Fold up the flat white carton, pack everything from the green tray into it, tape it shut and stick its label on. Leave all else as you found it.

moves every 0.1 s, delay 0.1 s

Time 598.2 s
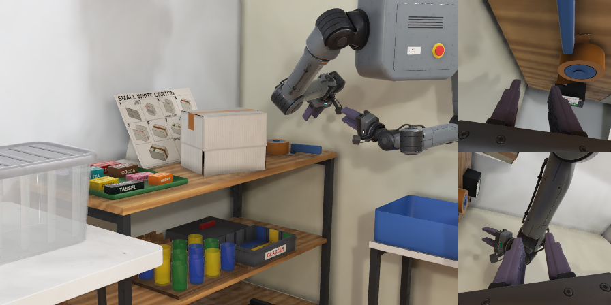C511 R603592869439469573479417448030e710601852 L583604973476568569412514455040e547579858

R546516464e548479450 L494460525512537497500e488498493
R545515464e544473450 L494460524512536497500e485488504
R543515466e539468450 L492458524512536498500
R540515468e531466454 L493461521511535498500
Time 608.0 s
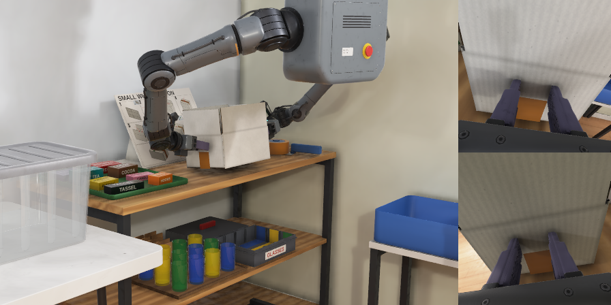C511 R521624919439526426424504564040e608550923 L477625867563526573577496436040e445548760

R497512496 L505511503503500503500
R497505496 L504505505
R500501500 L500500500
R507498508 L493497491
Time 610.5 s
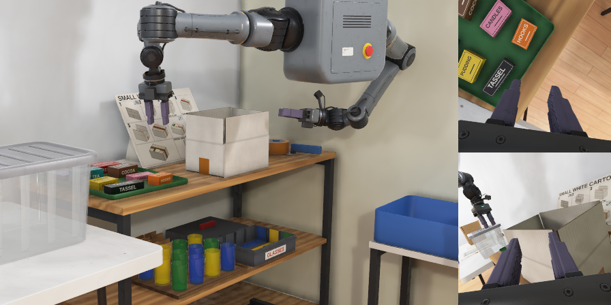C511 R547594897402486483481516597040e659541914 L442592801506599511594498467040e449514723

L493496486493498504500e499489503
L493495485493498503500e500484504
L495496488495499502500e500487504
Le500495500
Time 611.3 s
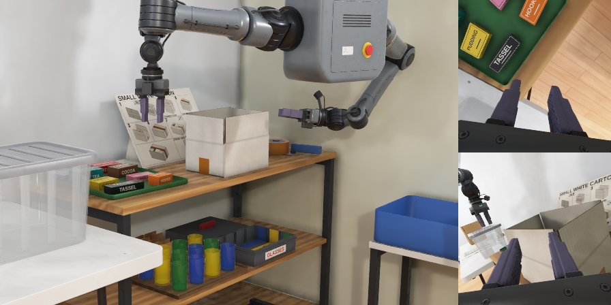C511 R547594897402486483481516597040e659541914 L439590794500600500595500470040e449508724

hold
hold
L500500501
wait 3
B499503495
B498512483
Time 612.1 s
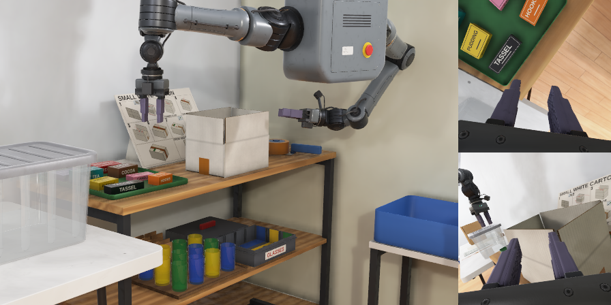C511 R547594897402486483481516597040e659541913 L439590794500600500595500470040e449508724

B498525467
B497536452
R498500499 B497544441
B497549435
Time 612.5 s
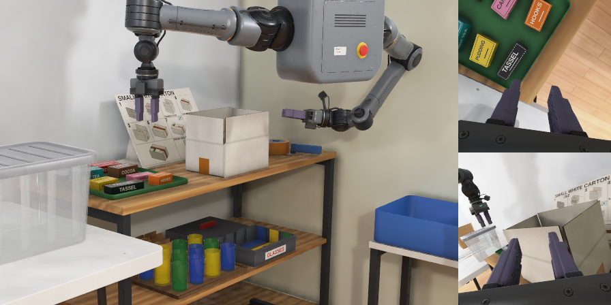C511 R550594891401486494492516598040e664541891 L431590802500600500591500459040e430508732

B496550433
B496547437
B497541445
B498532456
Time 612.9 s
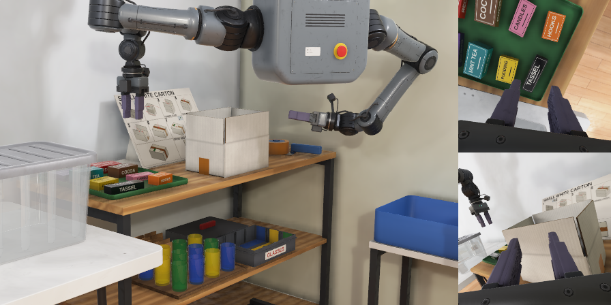C511 R554594879402486514512517598040e666541858 L419590815500600500581500442040e405508747

B498521471
B499509488
hold
hold
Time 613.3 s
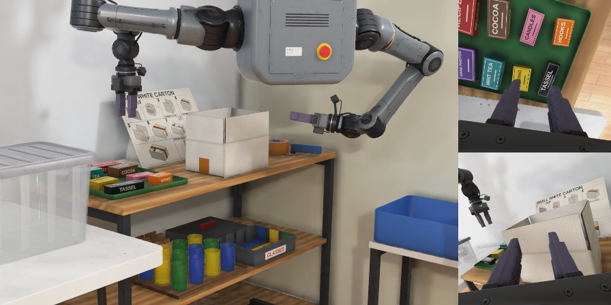C511 R555594875403486521519516597040e665541849 L415590822500600500577500436040e398508753

hold
hold
hold
hold
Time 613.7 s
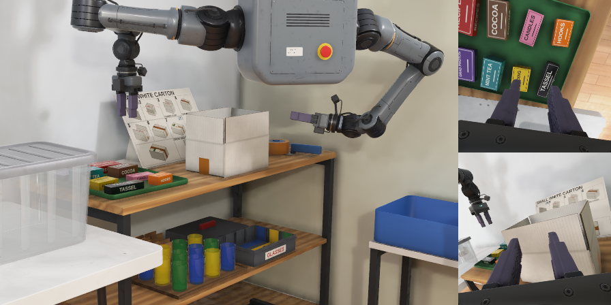C511 R555594876403486521519516597040e665541849 L416590822500600500577500436040e399508752

L503523489500502500517
L507546477500504500500
L510555471500505500500e501525482
Re500501499 L509553473500505500500e502522483
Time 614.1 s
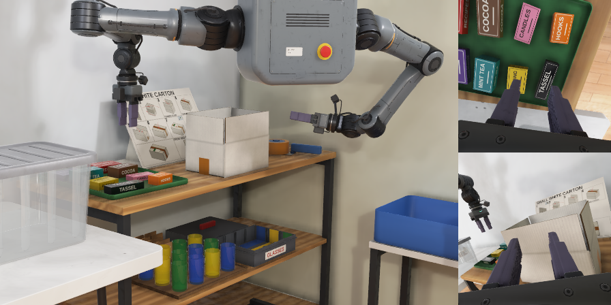C511 R555594875403486521519516597040e665541849 L418603815500600500574500433048e399515747

L508552474500505500500e503516486
L507550474500505500500e503511489
L504530484
L501509495
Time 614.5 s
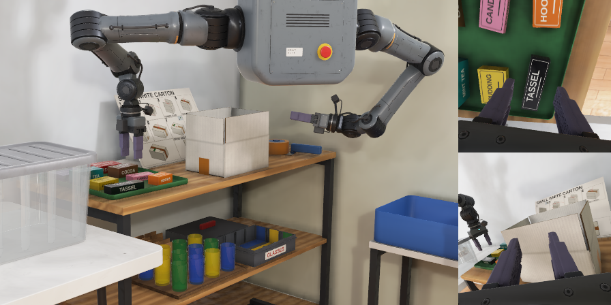C511 R555594875403486521519516597040e665541849 L421625804501600499569499428057e400520743

hold
hold
L490515492500502500500
L480529485500504500500
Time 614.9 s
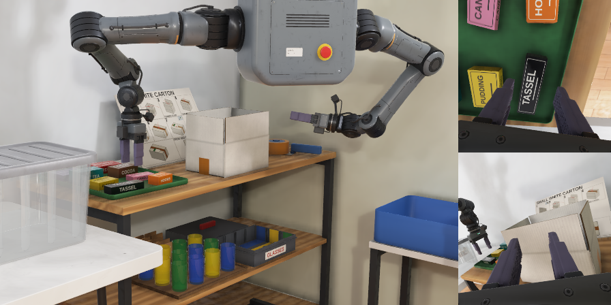C511 R555594876403486521519516597040e665541849 L421626804501600500569500427057e400521743

L480533485500504500500
L486531490
L493528495
Re499500500 L498523498501501501477e499507510
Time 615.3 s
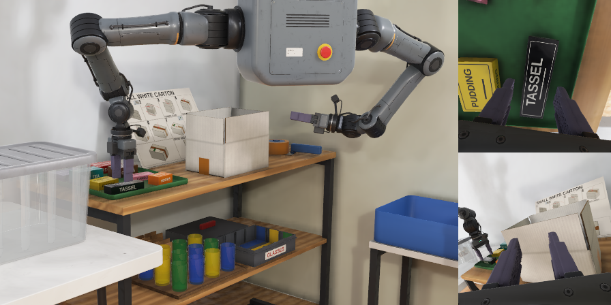C511 R555594876403486521519516597040e665541849 L413641798501600500566499425057e399522745

L500513500
L501505499500500500500
L500500501
hold
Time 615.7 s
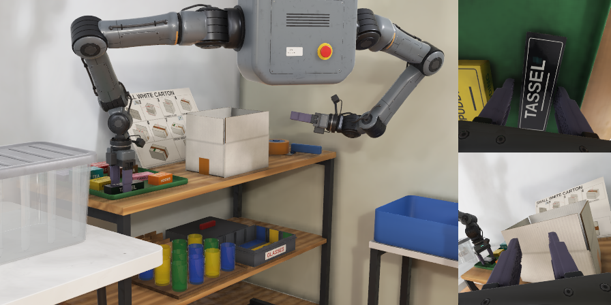C511 R555594875403486521519516597040e665541849 L413646798500600500565500424050e399524746

hold
hold
hold
L500495500
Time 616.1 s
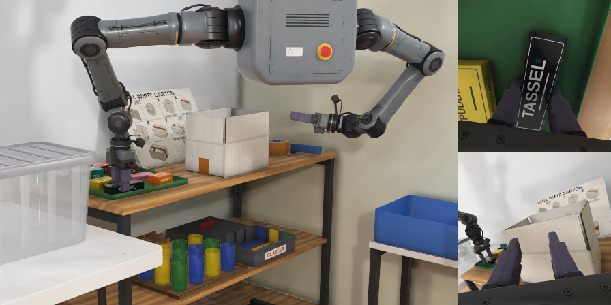C511 R555594875403486521519516597040e665541849 L413645798500600500565500424039e399524746

L502473500500499500500
L505451503500497499500
L515447514500491498500
L527454526499485497500
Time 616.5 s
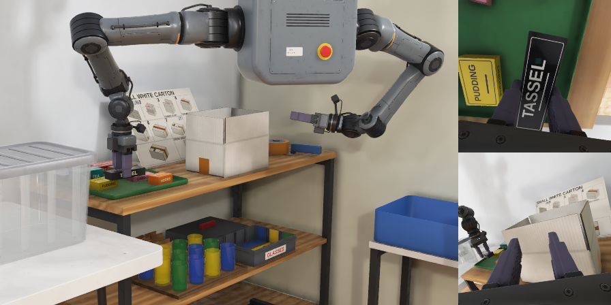C511 R555594875403486521519516597040e665541849 L416628800501600501570500429039e401521739

L535462535499480496500
L539467539500477496500
L540469539500477496500
L540469539500477496500
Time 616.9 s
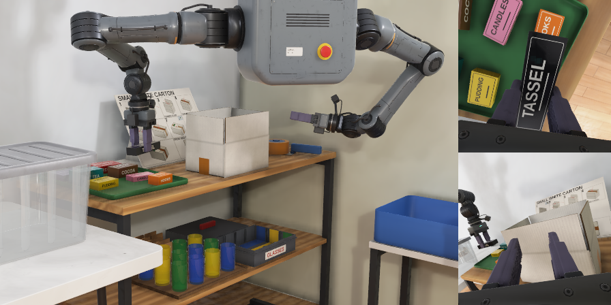C511 R555594875403486521519516597040e665541849 L432613816506600502589495455039e398519754

L540469540500476495500e499490545
Re499499502 L540469539500476495500e502487546
L539469539500476496500e505487546
L539470539500476496500e509483546
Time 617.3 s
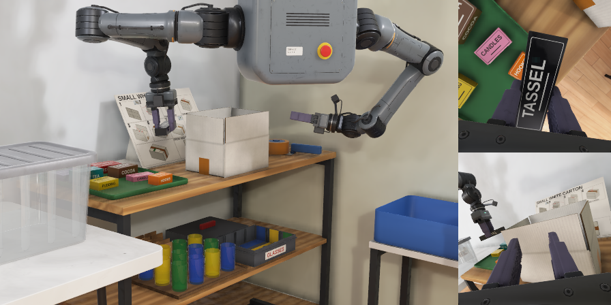C511 R555594876403486521519516597040e665541849 L450599834511599505599489490039e399514774

L541472541500476495500e511480546
L541476541500475495500e516482546
L542483543500473495500
L544490543500472495500
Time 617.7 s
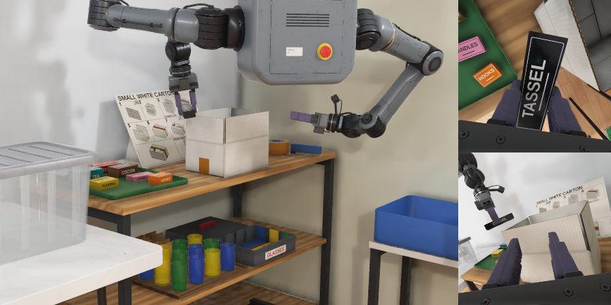C511 R555594876403486521519516597040e665541849 L468589852515598510594482528039e406507795

L545494545501472495500
L545496545501472495500
L545496545501472495500
L541496541500474495500e535500539
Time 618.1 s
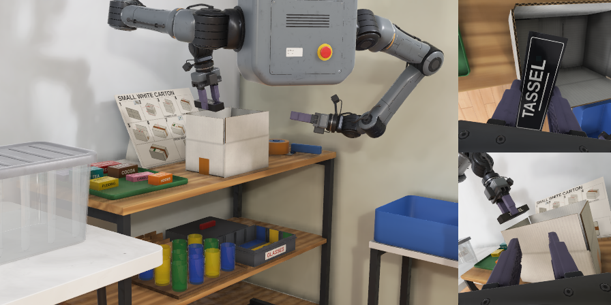C511 R555594876403486521519516597040e665541849 L488587872517597517573476564039e419508816

L525497525500483497500e521498522
L508500508501494499500
L499501499
hold
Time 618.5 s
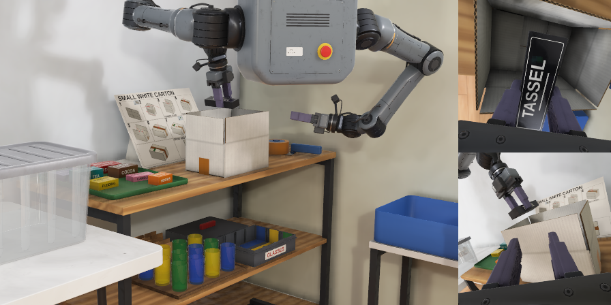C511 R555594875403486521519516597040e665541849 L495586879517597520562474574039e425508822

hold
hold
L499500500
hold
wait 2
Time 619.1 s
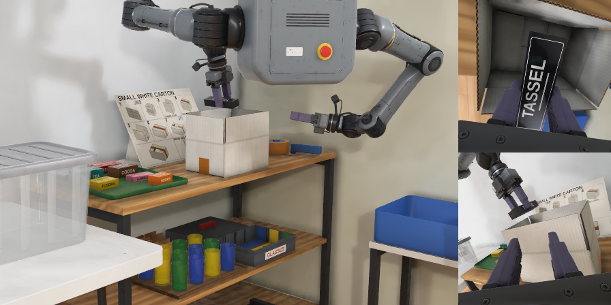C511 R555594876403486521519516597040e665541849 L495586879517597520562474574039e425508822

L498526499494500505500
L497551497488500510500e531505526
L499559497487500511500e538509529
L497557498489500510500e536520525
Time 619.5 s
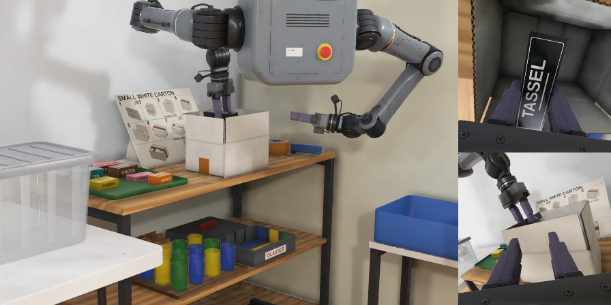C511 R555594876403486521519516597040e665541849 L494604878506600506564492576039e436511831

Re499499501 L498559497493500506500e525529516
L500558499e514535507
L500558500e508540501
L499555500
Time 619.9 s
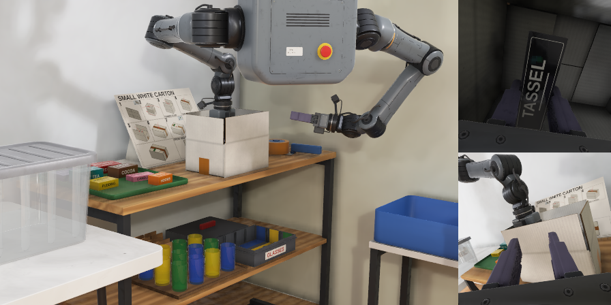C511 R555594875403486521519516597040e664541850 L493630877500600499564500577039e444526835

L500544500
L500531500501500500510
L500515500501500500509
L500504500
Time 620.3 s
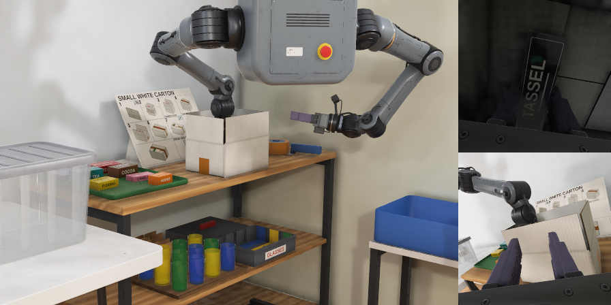C511 R555594875403486521519516597040e665541849 L493644877500600500564500577039e447535835

hold
hold
hold
L500496500
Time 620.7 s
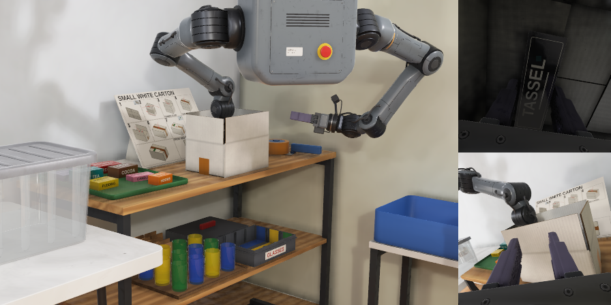C511 R555594876403486521519516597040e665541849 L493644877500600500564500577048e447535835

L500478500
L500457500
L499442501e487465499
L499435501e489460499
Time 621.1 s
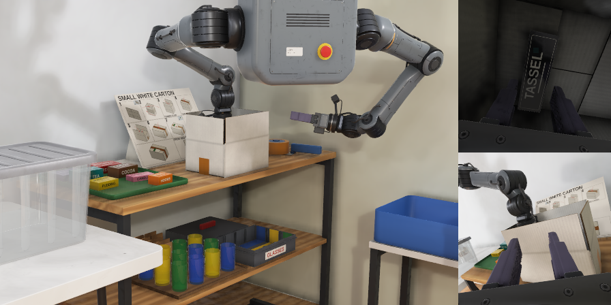C511 R555594876403486521519516597040e665541849 L493628877500600501564499577048e443525835

L500433501502500497500e483457492
L501433501506500494500e477454485
L500433501510501491500e470458476
L496438498512505490514
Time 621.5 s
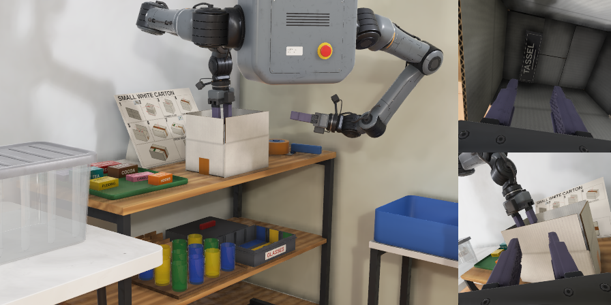C511 R555594876403486521519516597040e664541850 L493598878508599510564487576048e432506828

L477458486509516493500
L455481472504527499500
L445497465501533504500
L443504464500535506500e470495455
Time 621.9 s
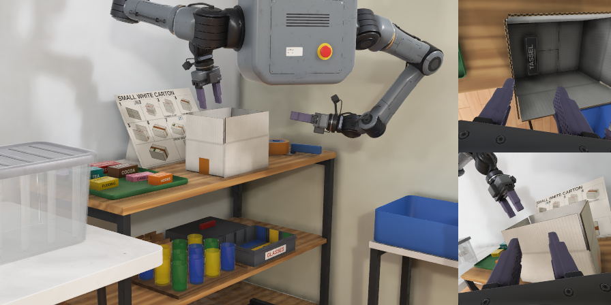C511 R555594875403486521519516597040e665541850 L477586867516598514586479547062e414501808

L443510465500537506500e475498457
L443516467500538507500e480504462
L447529473499539507500e486508473
L452541480499540507500e491512484
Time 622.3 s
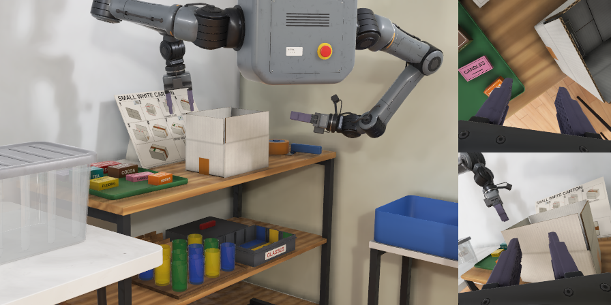C511 R555594875403486521519516597040e665541850 L452594853513599505599488492062e405502791

L458549486500539507500e495515494
L460554490500538508500e498516502
L462556492501537508500e499524503
L465552493501535506500e498529499
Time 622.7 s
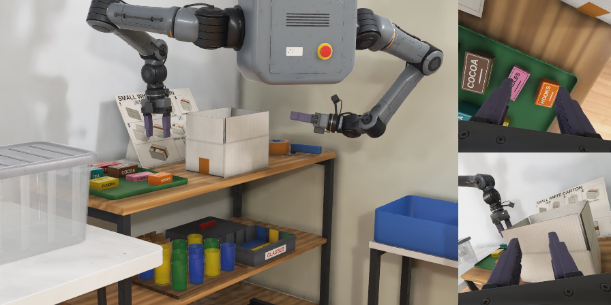C511 R555594876403486521519516597040e664541850 L434617848503600501579498439062e404511791

L478532494500522504500e499519499
L493509498e499505499
Le500502499
L501500500500500500500
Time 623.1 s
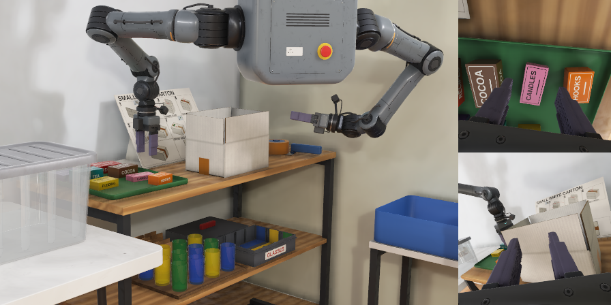C511 R555594876403486521519516597040e664541850 L429625847500600500566500425062e403516790

L501500500
L498503499
L487522489
L478541479e495523483
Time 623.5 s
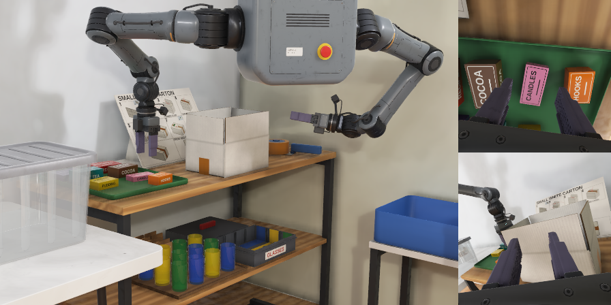C511 R555594876403486521519516597040e665541850 L426629845500600500565500424062e403518789

L481546480
L490539490500500500478
L497522498
hold
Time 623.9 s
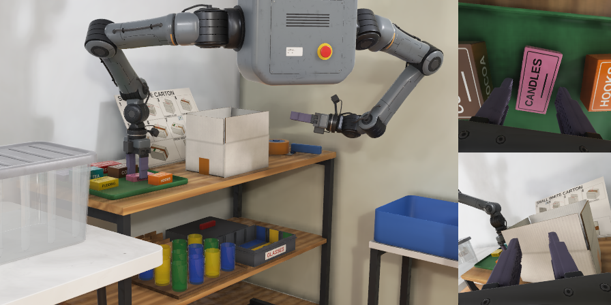C511 R555594876403486521519516597040e665541850 L421645839500600500565500424060e403527787

hold
hold
hold
L501495500
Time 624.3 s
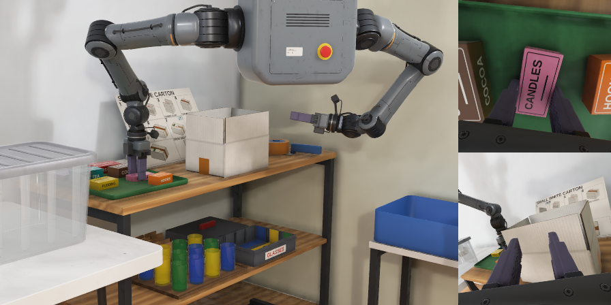C511 R555594876403486521519516597040e665541850 L421645839500600500565500424044e403527787

L503472499500499500500
L508448499500496499500
L518441503500487497500
L530444509500477496500
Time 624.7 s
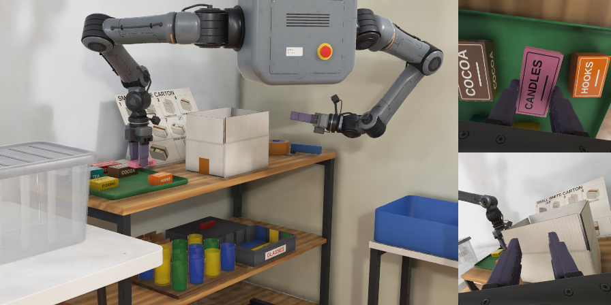C511 R555594875403486521519516597040e664541850 L425627839502600501572499431043e400519780

L539448514499469495500e501483506
L542450517499464493500e503482511
L542451518499463493500
L543453519500464493500
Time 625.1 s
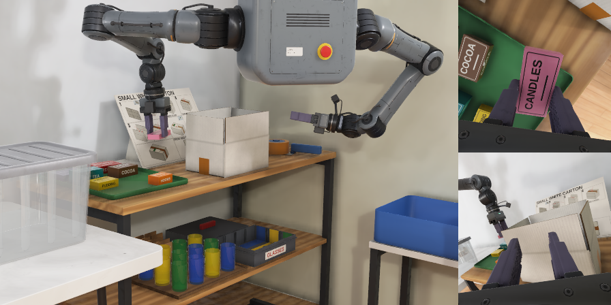C511 R555594876403486521519516597040e664540850 L443604847510599504597491475043e401512784

L546458521500464493500
L547463525500466494500
L549476532499471495500e518490540
L551489539500475495500e523494546
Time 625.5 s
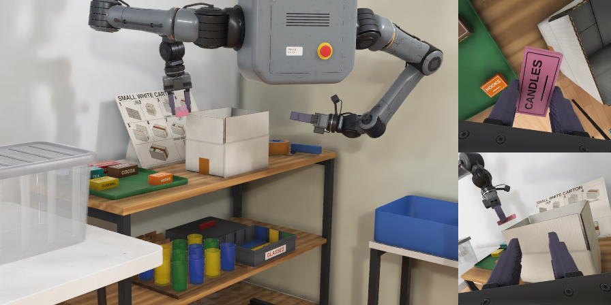C511 R555594875403486521519516597040e664541850 L463589858515598510595483525043e406507797

L552495541500477495500e530498549
L552496541500479496500
L551497541501479496500
L551497542501479496500
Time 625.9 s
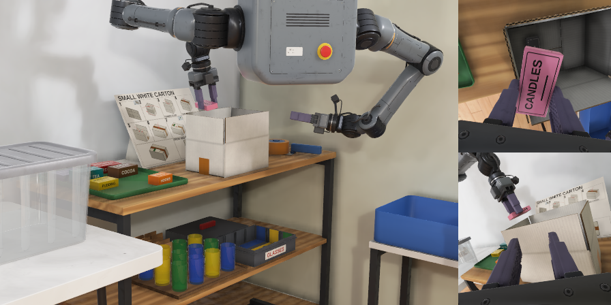C511 R555594876403486521519516597040e664541850 L486587876517597515581477555043e421507818

L551497541500479496500
L548497538500480497500
L529499523501488498500e527500519
L509500508e508498505
